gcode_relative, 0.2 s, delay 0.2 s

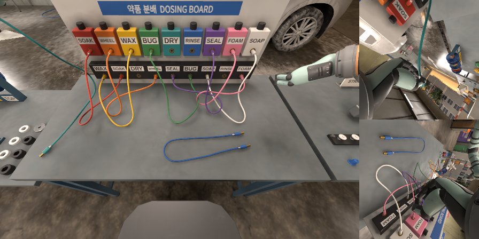R 494 -309 1076, 80 -1 -60, -19 95 -27, 0, tips 15 31 90, 15 47 91, 6 37 62. L 537 481 1244, -9 99 -10, -94 -5 33, 5, tips 16 -38 102, 14 -56 94, 3 -55 108. Base. Head 0 45. Camera 156 0 1327, 58 0 -81, 0 -100 0

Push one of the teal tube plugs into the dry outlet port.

T2 G91 G1 X-5.6 Y-21.5 Z47.5 A3.8 B-0.6 C-10.8 S0.0
